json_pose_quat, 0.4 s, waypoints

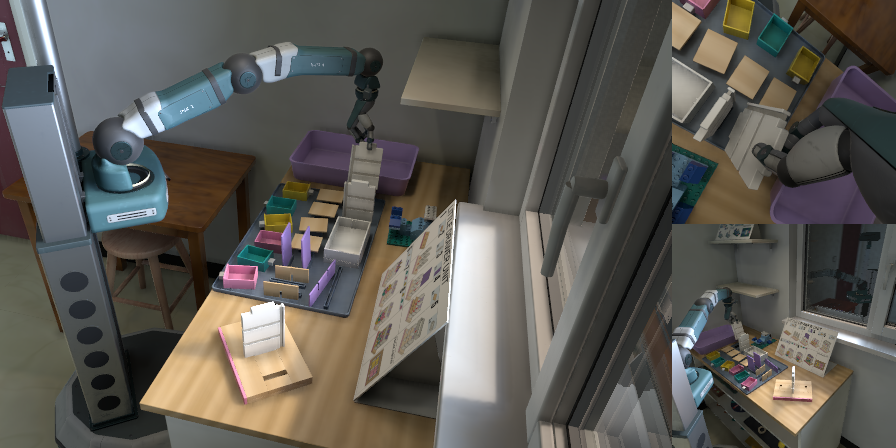R 744 -6 222, 42 -43 -80, -55 57 -60, 0, tips 41 46 118, 21 51 122, 5 40 64. Base. Camera 49 -1319 948, 34 75 -56, 92 -38 5
{"arm": {"position": [0.744, -0.006, 0.222], "rotation": [0.121, -0.355, 0.879, -0.295], "gripper": 0.000, "thumb": [0.041, 0.046, 0.118], "index": [0.021, 0.051, 0.122], "middle": [0.005, 0.040, 0.064]}, "base": [0.000, 0.000, 0.000]}

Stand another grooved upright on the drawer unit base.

{"arm": {"position": [0.722, -0.015, 0.297], "rotation": [0.113, -0.334, 0.887, -0.297], "thumb": [0.028, 0.049, 0.119], "index": [0.021, 0.047, 0.120]}}
